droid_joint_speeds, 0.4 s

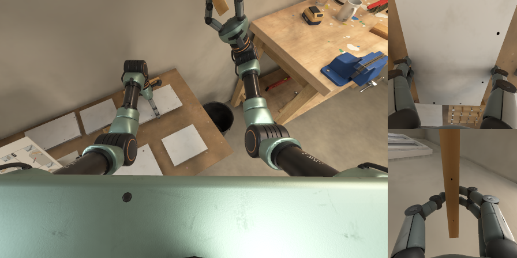R joints 35 -6 63 139 -80 -79, 605 -52 519, 3 57 82, 14 -81 57, 17, tips 0 -18 145, 12 17 146, -12 16 146. L joints 30 -2 65 -1 -95 31, 576 220 53, 0 -1 -100, -86 -51 0, 126, tips 0 82 142, 12 -80 143, -12 -80 143. Torso joints 765. Base. Camera 116 1 744, 42 0 -91, 1 -100 0

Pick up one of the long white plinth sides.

[0.00, 0.00, 0.01, 0.00, 0.00, 0.00, 0.98, 0.000, 0.000, 0.000, 0.000, 0.000, 0.000, 0.000, 0.000, 0.000, -0.18, -0.01, 0.49, -0.04, -0.13, -0.05, 0.00, 0.000, 0.003, 0.000, 0.000, -0.003, 0.000, 0.000, 0.000, 0.000, 0.000, 0.000, 0.000, 0.000]
